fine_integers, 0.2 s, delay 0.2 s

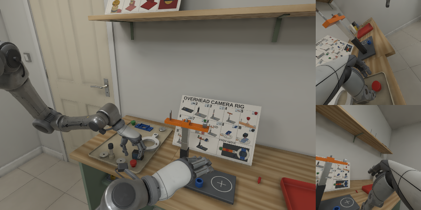R 709 78 224, 46 59 -66, 75 14 64, 104, tips 9 -10 133, 25 112 135, 6 113 135, -11 113 131. L 480 349 76, -1 0 -100, -100 9 1, 47, tips 13 -19 134, 25 -82 136, 7 -82 136, -11 -44 72. Base. Camera 640 -343 624, -5 92 -38, 100 5 -1
70852,7839,22401,15829,23345,12679,10370,876,-1001,13306,2485,11234,13489,646,11277,13532,-1136,11320,13131,47954,34928,7556,21119,-23210,-68,4732,1336,-1882,13408,2539,-8232,13580,680,-8236,13559,-1072,-4351,7150,0,0,0

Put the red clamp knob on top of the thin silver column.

70859,7853,22398,15832,23346,12680,10370,877,-993,13308,2491,11221,13493,655,11266,13535,-1140,11305,13136,47969,34855,3512,21130,-23222,-56,4752,1361,-1889,13411,2535,-8219,13580,676,-8209,13555,-1071,-4351,7160,0,1,0
